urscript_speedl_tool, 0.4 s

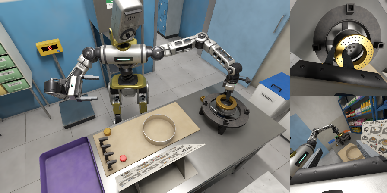R -249 544 599, 99 10 9, 6 28 -96, 110. L 548 765 756, 15 99 -9, -53 0 -85, 24. Base. Camera 946, 0 71 70, 100 1 0

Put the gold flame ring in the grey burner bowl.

speedl(in_tool([0.000, 0.000, 0.000, 0.00, 0.00, 0.00]), a=5) # right
rq_move(0) # right
speedl(in_tool([0.017, -0.026, 0.027, 0.01, 0.00, -0.10]), a=5) # left
rq_move(254) # left
set_base([0.000, 0.000, 0.000])
